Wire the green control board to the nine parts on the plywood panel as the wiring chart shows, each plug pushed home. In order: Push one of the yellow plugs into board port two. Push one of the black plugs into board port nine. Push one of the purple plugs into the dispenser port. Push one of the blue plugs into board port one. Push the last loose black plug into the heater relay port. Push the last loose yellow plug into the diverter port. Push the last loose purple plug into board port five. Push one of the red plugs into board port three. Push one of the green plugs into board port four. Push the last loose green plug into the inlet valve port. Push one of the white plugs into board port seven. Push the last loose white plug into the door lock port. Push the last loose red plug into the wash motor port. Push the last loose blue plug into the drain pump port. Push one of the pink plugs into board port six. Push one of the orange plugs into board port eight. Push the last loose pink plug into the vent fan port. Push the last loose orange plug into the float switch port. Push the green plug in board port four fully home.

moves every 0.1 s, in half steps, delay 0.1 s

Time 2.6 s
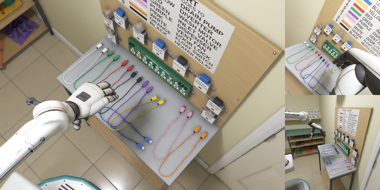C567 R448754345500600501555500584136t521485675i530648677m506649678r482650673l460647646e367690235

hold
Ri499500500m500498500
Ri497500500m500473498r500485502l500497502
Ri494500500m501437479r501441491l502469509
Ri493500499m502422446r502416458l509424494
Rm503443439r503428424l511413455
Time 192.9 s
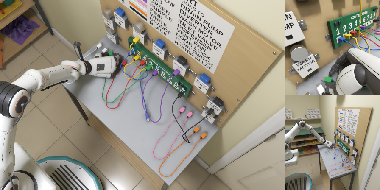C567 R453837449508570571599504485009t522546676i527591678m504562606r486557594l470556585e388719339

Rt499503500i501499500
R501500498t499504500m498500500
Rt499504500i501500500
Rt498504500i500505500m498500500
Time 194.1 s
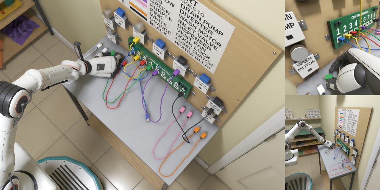C567 R453837449508570571599504485004t523558677i530604678m501562605r486557594l470556585e388719339

Rt499507497i500492499m500500496r500500496l500500496
Rt500512495i501486497m500499495l501500496
Rm500499495r500500496l501501496
Rt499505498i498494499m502499495r500500496l501501496
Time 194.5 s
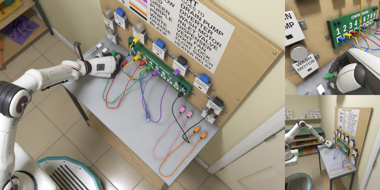C567 R453837449508570571599504485000t523563674i531597677m502561601r486557590l470556581e388719339

Rt499499500i496500500m503499495r500501496
Rt499498500i495502500m503500495r500501496l501501497
Ri496501500m503500495r500501496l500501497
Rt500501500i497498500r500501496l500501497
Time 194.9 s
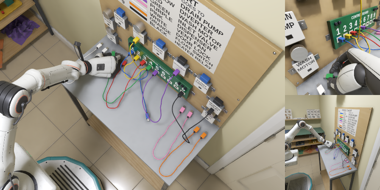C567 R453837449508570571599503485000t522562674i526599677m505560595r486558585l470558577e388719339

Rm502501497r500501496l500501497
Rt499499501i498499500m502502498r500501497l500501497
Rt500501500i499498500m501502498r499501497
Rt500502499i499497499m501502498r499502498
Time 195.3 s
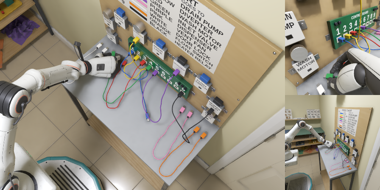C567 R453837449508570571599503485000t522562675i524599677m508562591r486559581l469559573e388719339

Rt500504498i499495499m501502498
Rt500506498i499494499
Rt501507498i500493499
Ri500492498
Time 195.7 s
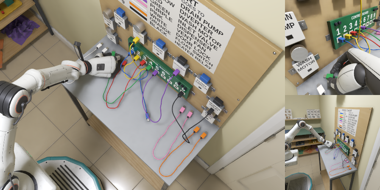C567 R453837449508570571599503485000t522563674i523598677m509564589r485560580l469559573e388719339

Rt501509497i500490498
Rr500501499
R498496495t501511496i501489498
R493478489500502500500t501512495i501488497
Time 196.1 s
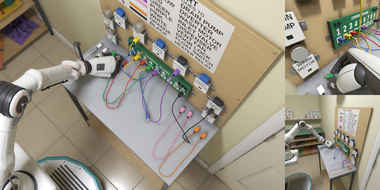C567 R453837449508570571599503485000t522563674i523597677m509564589r486561580l469559573e388719339

R487454482500506500500t501513496i501487497
R480434473500516500500t501511496i501488497
R475424465500526500500t501512496i501487497
R476418461499534497500
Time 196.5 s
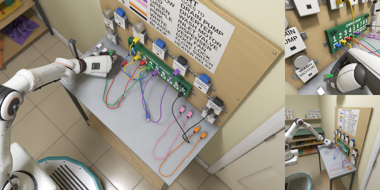C567 R450826445514570570597503477000t522563675i522597677m509564589r486561579l469559572e384713335

R481412465497536497500t501513495i502486497
R492404476496534499500i502486497
R505398487498532499500
R511390493498530499500
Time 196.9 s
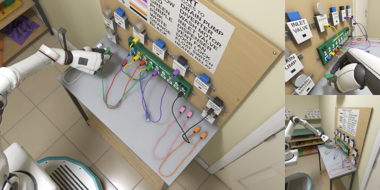C567 R448807438533570564588501453000t521563675i523597677m509564589r486561579l469559572e376706328

R514390497498528499500
R519392501498528499500
R522396508498526499500
R530406524498522499500
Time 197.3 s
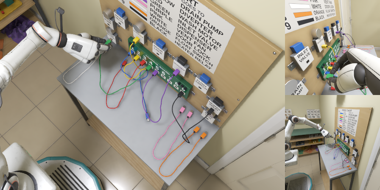C567 R452784437545571554576501435000t521563675i523597677m509564589r486561579l469559572e374704326

R534422534499518497500
R532452533501512498500
R526478527
R517492513
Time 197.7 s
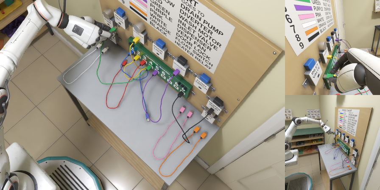C567 R458771444551571548568500427000t521563675i523597677m509564589r486561579l469559572e377711334

hold
Rt501511496i501489497
Rt500505498i500494499m500500499l500500499
Rt500503499i500496499
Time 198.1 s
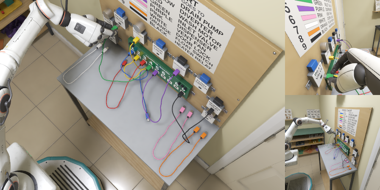C567 R460770445552571549569500427000t521563675i522597677m509564589r486561579l469559572e377712336

hold
Rl501500500
hold
hold
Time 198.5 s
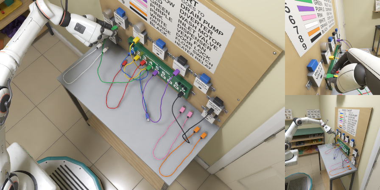C567 R460770445552570549569500427000t521562675i522598677m509564588r486561579l468559572e377712336

hold
hold
hold
R504496501504500506500t500506498i501494499
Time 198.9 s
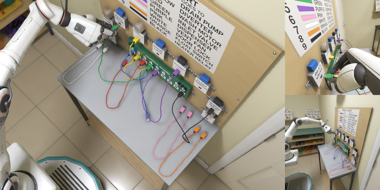C567 R460770445552570549569500427000t521562675i522598677m509564588r486561579l469559572e377712336

R509494505507500511500t500507498
R512494509505500508500t500508497i501493499
R510498508t501510496i501490498m500500501
Rt501508497i501492498
